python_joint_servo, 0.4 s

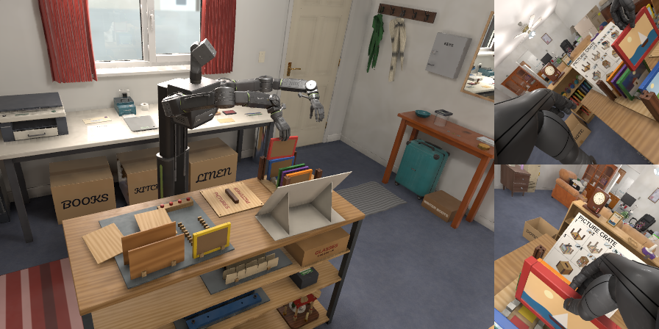R joints 113 -1 -111 76 79 -75 108, 590 83 300, 6 16 -99, 90 -43 -2, 9, tips 13 29 104, 18 51 106, 4 50 105, -10 48 102, -23 47 91. L joints 97 59 -91 52 130 -67 -59, 623 426 315, 15 -15 -98, -69 69 -21, 81, tips 13 10 103, 18 -89 104, 3 -90 105, -11 -90 102, -24 -88 86. Torso joints 825. Base. Camera 1238 -1546 1079, -41 77 -48, 86 51 9
right.servo_j([1.964, -0.019, -1.930, 1.320, 1.385, -1.300, 1.887])
right.gripper.move(0.009)
right.move_thumb(0.013, 0.029, 0.104)
right.move_index(0.018, 0.051, 0.106)
right.move_middle(0.004, 0.050, 0.105)
right.move_ring(-0.010, 0.048, 0.102)
right.move_little(-0.023, 0.047, 0.091)
left.servo_j([1.685, 1.036, -1.582, 0.912, 2.269, -1.163, -1.029])
left.gripper.move(0.081)
left.move_thumb(0.013, 0.010, 0.103)
left.move_index(0.018, -0.089, 0.104)
left.move_middle(0.003, -0.090, 0.105)
left.move_ring(-0.011, -0.090, 0.102)
left.move_little(-0.024, -0.088, 0.086)
torso.move(0.825)
base.move(0.000, 0.000, 0.000)

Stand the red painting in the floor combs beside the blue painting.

right.servo_j([1.837, -0.139, -1.818, 1.113, 1.280, -1.363, 1.816])
right.gripper.move(0.000)
right.move_thumb(0.011, 0.043, 0.099)
right.move_index(0.017, 0.042, 0.103)
right.move_middle(0.004, 0.048, 0.104)
right.move_ring(-0.010, 0.045, 0.101)
right.move_little(-0.023, 0.047, 0.092)
left.servo_j([1.686, 1.039, -1.583, 0.919, 2.268, -1.161, -1.026])
